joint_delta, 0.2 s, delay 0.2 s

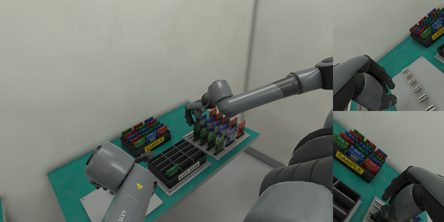R joints 67 37 -82 92 34 -56 73, 646 23 119, 7 2 -100, 96 26 7, 7, tips 16 35 123, 25 59 125, 6 59 124, -13 40 67. L joints -50 82 25 136 36 -48 62, 435 418 177, 7 2 -100, -97 -24 -8, 10, tips 16 -34 123, 25 -60 124, 6 -60 124, -13 -40 67. Torso joints 691. Camera 1 404 643, 79 -32 -52, -42 -90 -9

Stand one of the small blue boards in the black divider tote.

R510541503401588600390499t500500500i500499500m500500500r500500499 L500500500500500500500499t500500500i500500500m500500500r500500500
